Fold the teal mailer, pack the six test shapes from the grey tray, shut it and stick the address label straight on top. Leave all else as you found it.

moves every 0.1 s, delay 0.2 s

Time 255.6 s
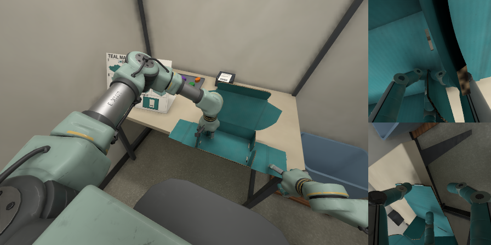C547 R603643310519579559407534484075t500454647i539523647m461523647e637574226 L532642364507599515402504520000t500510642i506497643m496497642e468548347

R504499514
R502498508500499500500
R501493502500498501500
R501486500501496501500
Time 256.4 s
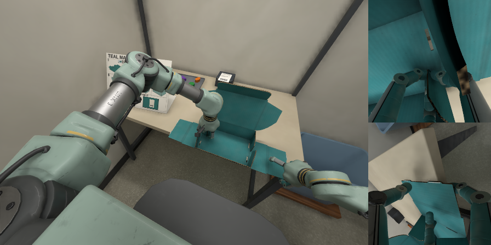C547 R606639316514578561408533479075t500454647i539523647m461523647e638570227 L532642364507599515402504520000t500510642i506497643m496497642e468548346

R493452507500495508500
R488450510500496510500i500499500
R482452513498497510500e501469512
R477455515497499509500
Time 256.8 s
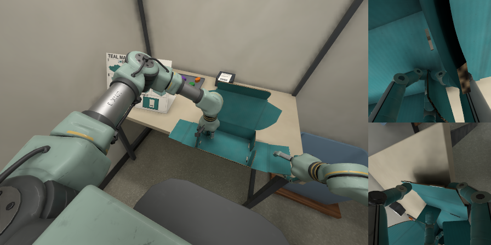C547 R605627318506578562407528474076t500454647i540524647m461523647e639562225 L532642364507599515402504520000t500510642i506497643m496497642e468548347

R471459518494502509500i497498500
R466464520491505510500i497498499
R462470522489508512500i496499499
R460476523487511513500
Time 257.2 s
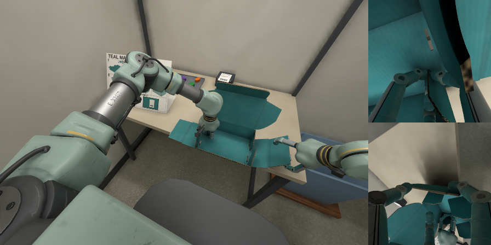C547 R598613323497581559405516473076t500454647i542523647m461523647e638553233 L532642364507599515402504520000t500510642i506497643m496497642e468548347

R457484524487512512500
R456490525487513511500i497501500
R461498522487514510500
R469503518487515508500
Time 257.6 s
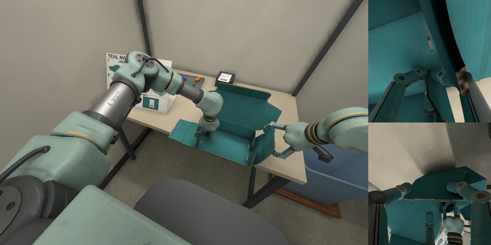C547 R585606330492587548401500483075t500454647i540521646m461523647e632546249 L532642364507599515402504520000t500510642i506497643m496497642e468548346

R481504511490511506500
Ri498502500
hold
Ri498504501
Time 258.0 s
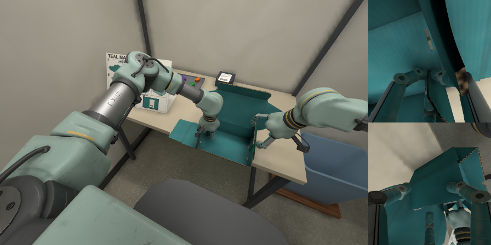C547 R576607335490592537401490498074t500454647i539520646m461523647e626543260 L532642364507599515402504520000t500510642i506497643m496497642e468548346

R499499500500501500500
Ri499505501
Ri499505500
Ri499506500
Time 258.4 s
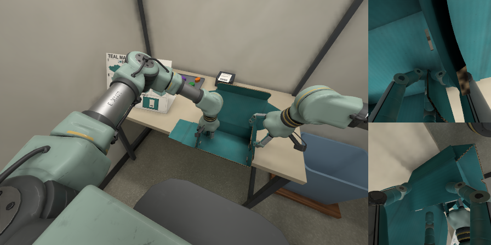C547 R575607335489592537401489500074t500454647i538520647m461523647e626543260 L532642364507599515402504520000t500510642i506497643m496497642e468548346

R498502504498502501500t500492500i507510500m493504500
R496507509493507502500t500488500i513514499m489506500
R494512512488512503500i515514499
R491516512485515503500i514512499
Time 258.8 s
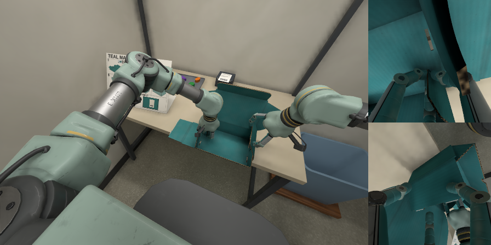C547 R575607336490593536401488501081t500450647i541524647m457525647e625543262 L532642364507599515402504520000t500510642i506497643m496497642e468548346

R493515507485514499500i510508499
R498511500488511494500i507506499
R502506494490508489500i504503499
R505503490491506487500i502502499
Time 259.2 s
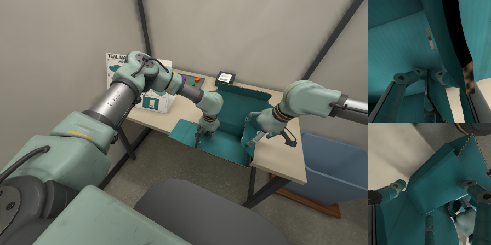C547 R574612339492597522402488518103t500443647i554533646m450528647e618542270 L532642364507599515402504520000t500510642i506497643m496497642e468548346

R501505483496504487500i501499500
R494507473504501490500i499498500
R485511463512497493500i498497501
R481513457517495495500i499497501
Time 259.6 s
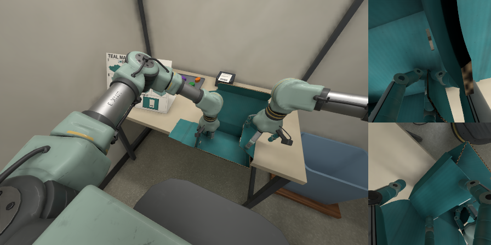C547 R575614335506599514403502525104t500442647i555534645m450529647e614537273 L532642364507599515402504520000t500510642i506497643m496497642e468548346

R481514461518494496500i499498501
R483514470516493497500i497497501m501502500
R486514480514492498500i497498500
R488515486513492498500m503503500
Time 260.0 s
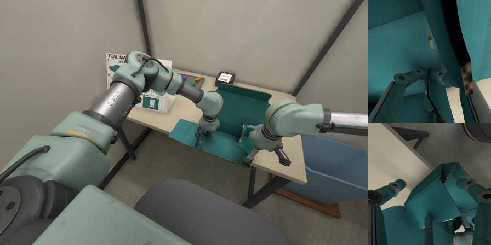C547 R570618324511594531402505521102t500442647i553531646m448527647e619539269 L532642364507599515402504520000t500510642i506497643m496497642e468548346

R493514495510492499500m503504500
R500512509506491499500m504504500
R508509523500491499500
R514506534492491500500
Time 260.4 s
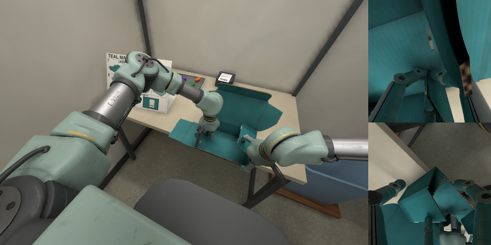C547 R567622320510589545401504513100t500442647i550529646m448528647e621546267 L532642364507599515402504520000t500510642i506497643m496497642e468548346

R515503534490493500500m502502500
R510500524492495500500m501501500
R505501512493497500500
R502503506491497499500i498498501m499499500
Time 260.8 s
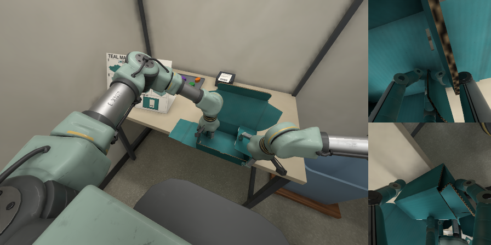C547 R571624329505591540400504503101t500442647i552530646m452531646e621546268 L532642364507599515402504520000t500510642i506497643m496497642e468548346

R501505504488496499500
R501506505485495499500i497497501m498498501
R502507504485493499500
R503506503485491498500m499498501
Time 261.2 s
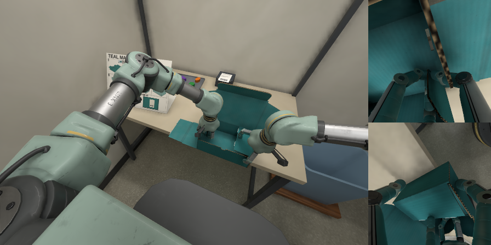C547 R571625331504595531400504499101t500442647i552531647m451531646e618544270 L532642364507599515402504520000t500510642i506497643m496497642e468548346

R504506501486489498500i497497500
R505506499486488498500i497496500
R505506499488488498500i496496500
R505505498490487497500m502500500
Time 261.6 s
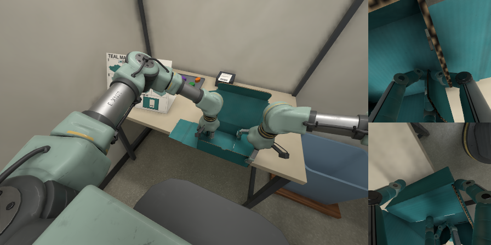C547 R572627332503599516401504488101t500442647i551530647m448529647e615544274 L532642364507599515402504520000t500510642i506497643m496497642e468548346

R505504498492486497500m503500500
R505504497493486497500m504500500
R504503498494488498500i497495500
R503502498m505500500
